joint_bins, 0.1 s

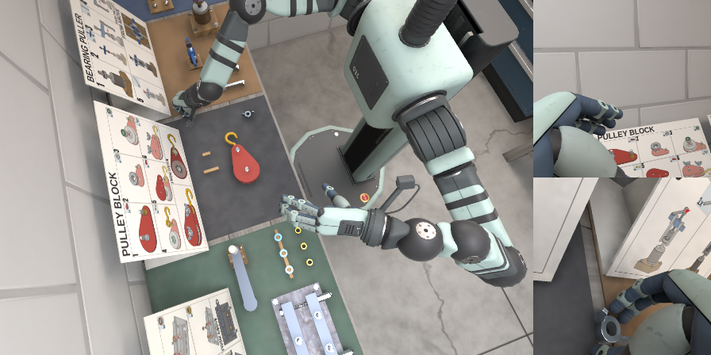R joints 104 6 34 71 58 4 27, 608 -216 13, 0 1 -100, 66 -75 -1, 32, tips 13 17 105, 20 62 105, 5 61 105, -9 34 56. L joints 150 103 76 132 48 -16 -24, 405 261 405, 31 -80 -52, -91 -8 -41, 81, tips 13 10 103, 18 -89 104, 3 -89 105, -11 -90 102. Torso joints 710. Base. Camera 526 368 957, -10 -28 -95, -95 32 1

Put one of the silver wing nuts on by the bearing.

128 128 128 128 128 128 128 73 128 129 128 128 126 128 128 127 128 128 128 128 128 128 128 128 128 128 128 255 128 128 128 128 128 128 128 128 128 128 128 128 128 128 128 128
